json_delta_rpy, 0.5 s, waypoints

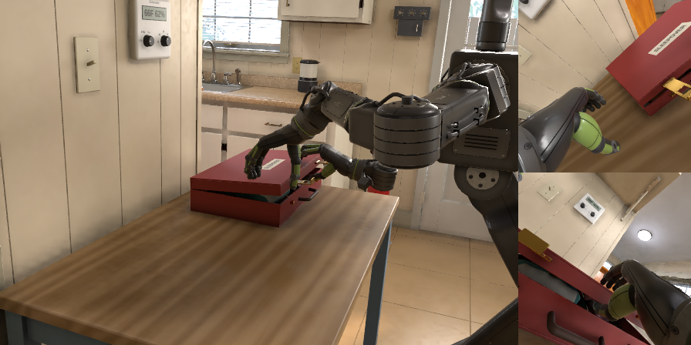R 450 -28 100, 87 -1 -50, 50 0 87, 36, tips 15 21 125, 21 72 125, 4 73 125, -13 73 122, -28 75 109. L 429 256 150, 9 -1 -100, -99 13 -9, 78, tips 14 -1 124, 21 -93 125, 4 -93 125, -13 -93 122, -28 -95 107. Base. Camera 75 1256 461, 35 -90 -27, -93 -38 4

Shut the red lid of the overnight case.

{"right": {"position": {"x": -5.1, "y": -0.1, "z": -4.0}, "grip": 0.36, "thumb": {"thumb_x": -0.5, "thumb_y": 1.4, "thumb_z": -0.6}, "index": {"index_x": 0.0, "index_y": 0.1, "index_z": 0.0}, "middle": {"middle_x": 0.0, "middle_y": 0.1, "middle_z": 0.0}, "ring": {"ring_x": 0.0, "ring_y": 0.1, "ring_z": 0.0}, "little": {"little_x": 0.1, "little_y": 0.2, "little_z": 0.0}}, "left": {"position": {"x": -0.1, "y": 0.0, "z": 0.1}, "thumb": {"thumb_x": 0.1, "thumb_y": -0.5, "thumb_z": 0.0}, "index": {"index_x": -0.1, "index_y": 0.3, "index_z": -0.1}, "middle": {"middle_x": 0.1, "middle_y": 0.4, "middle_z": 0.0}, "ring": {"ring_x": 0.0, "ring_y": -0.2, "ring_z": 0.0}, "little": {"little_x": 0.3, "little_y": 0.4, "little_z": 0.0}}, "base": {"forward": 0.0, "left": 0.1, "turn_left": 0.0}}
